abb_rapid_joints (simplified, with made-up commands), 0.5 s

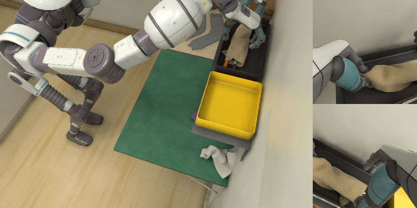R joints 143 11 -68 50 68 -86 38, 977 10 1239, 0 12 -99, 100 2 0, 79, tips 21 8 153, 30 108 155, 6 108 155. L joints 139 38 -82 61 103 -60 28, 1000 204 1165, 3 -53 -85, -99 6 -8, 0, tips 19 -49 153, 30 -63 155, 5 -62 155. Torso joints 284. Base. Camera 931 -805 1918, -19 53 -83, 95 32 -1
T_ROB_R: MoveAbsJ [142.8,10.7,-68.3,50.0,68.2,-86.5,38.5], v10, fine, tool0;
T_ROB_R: g_MoveTo 79.5;
T_ROB_R: Set_thumb [21.2,7.8,153.3];
T_ROB_R: Set_index [30.2,107.6,154.8];
T_ROB_R: Set_middle [5.9,107.8,154.9];
T_ROB_L: MoveAbsJ [139.1,38.2,-81.7,60.9,102.5,-59.8,28.4], v10, fine, tool0;
T_ROB_L: g_MoveTo 0.0;
T_ROB_L: Set_thumb [18.6,-49.1,153.4];
T_ROB_L: Set_index [30.1,-62.7,154.8];
T_ROB_L: Set_middle [5.2,-62.3,155.4];
Set_torso [284.0];
Set_base [0.0,0.0,0.0];

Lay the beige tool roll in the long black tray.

T_ROB_R: g_MoveTo 79.6;
T_ROB_R: Set_thumb [21.4,7.4,153.3];
T_ROB_R: Set_index [30.1,107.8,154.8];
T_ROB_R: Set_middle [6.0,108.1,154.9];
T_ROB_L: MoveAbsJ [138.8,38.5,-81.1,59.8,102.9,-60.3,27.0], v30, fine, tool0;
T_ROB_L: Set_thumb [24.6,-74.5,142.9];
T_ROB_L: Set_index [28.7,-46.2,147.6];
T_ROB_L: Set_middle [6.4,-52.2,149.6];
Set_base [0.1,0.1,0.0];
